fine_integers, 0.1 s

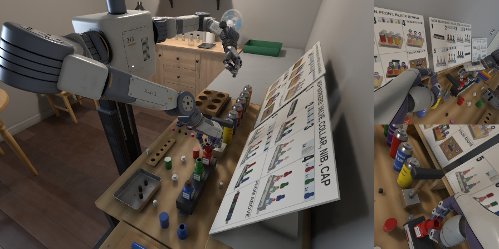R 518 -156 132, -1 -1 -100, 76 65 -1, 12, tips 15 32 124, 24 59 125, 6 60 124, -10 41 56, -22 42 51. L 455 153 284, -26 -72 -64, -94 34 0, 0, tips 33 -78 95, 28 -110 121, 5 -40 64, -9 -38 59, -22 -37 55. Base. Camera 684 -635 601, -37 71 -60, 89 46 -1
51819,-15569,13181,-13195,-28464,125,1249,1508,3205,12372,2403,5947,12525,622,5962,12436,-961,4140,5648,-2181,4165,5112,45535,15314,28415,13479,-19277,6320,0,3305,-7806,9462,2839,-11036,12139,534,-4048,6425,-947,-3781,5873,-2183,-3722,5469,0,0,0

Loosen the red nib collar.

51969,-15672,13168,-10508,-29570,50,34,1620,4709,11874,2233,5042,12190,614,5334,12191,-1014,4270,5579,-2137,4116,5121,45559,15350,28403,13475,-19278,6319,0,3310,-7812,9460,2845,-11061,12116,535,-4054,6425,-958,-3753,5823,-2194,-3706,5448,0,6,-1
